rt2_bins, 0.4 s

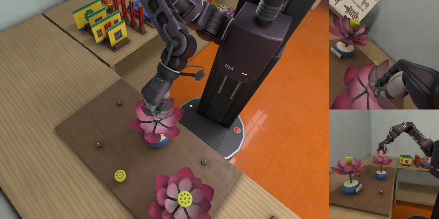R 467 -148 235, 3 -1 -100, 98 -17 3, 7, tips 12 25 104, 13 53 105, 6 37 58, -8 34 52, -17 33 47. Base. Camera 732 18 752, -46 -24 -86, -52 85 4

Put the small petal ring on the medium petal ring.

0 128 128 119 128 139 126 255 128 128 128 128 128 128 128 128 128 128 128 128 128 128 128 128 128 128
